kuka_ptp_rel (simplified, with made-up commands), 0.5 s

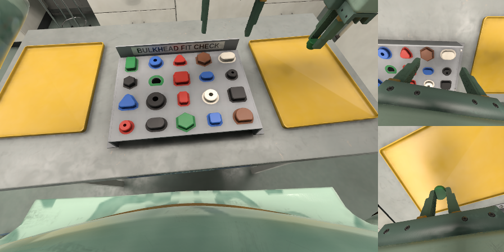R joints 120 59 -97 94 -121 117 89, 544 -354 94, 1 0 -100, -100 5 -1, 23. L joints 123 -12 -95 56 147 -114 96, 537 -103 135, 1 0 -100, -14 -99 0, 91. Torso joints 199. Base. Head -2 66. Camera 190 -3 358, 41 -2 -91, -4 -100 0

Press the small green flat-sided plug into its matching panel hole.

R: PTP_REL {A1 1.03, A2 -3.57, A3 0.38, A4 4.26, A5 2.35, A6 -0.46, A7 -12.61}
R: GRIP(0.0)
L: PTP_REL {A1 2.06, A2 11.15, A3 0.22, A4 15.16, A5 0.89, A6 1.09, A7 3.21}
L: GRIP(110.0)
